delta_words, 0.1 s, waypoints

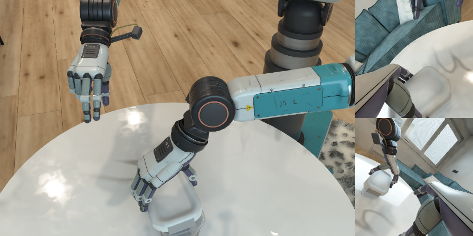R -166 488 620, 0 94 -35, -7 -35 -93, 93, tips 15 -10 122, 24 103 119, 6 105 123, -9 31 79, -18 32 70. L -25 570 467, 12 99 1, 96 -12 26, 93, tips 15 10 121, 21 -99 120, 4 -96 124, -13 -95 120, -28 -93 102. Camera 1097, 0 64 77, 100 0 0

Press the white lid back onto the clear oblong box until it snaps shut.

R right 0 tipaway 0t500500500i500500500m500500500r500500499l500500500 L right 12 down 2 near 6 close 15t498465501i500511502m501515500r500509501
